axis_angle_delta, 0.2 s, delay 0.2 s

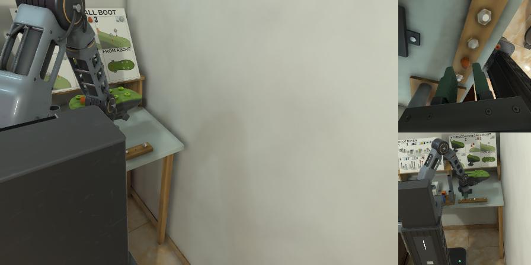R 274 -277 68, 0 0 -100, -88 -47 0, 28. Base. Camera -442 12 689, 57 -60 -57, -65 -75 14

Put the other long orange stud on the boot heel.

position: 0.0 -0.1 -3.0; gripper: 0.9
base: 0.0 0.0 0.0
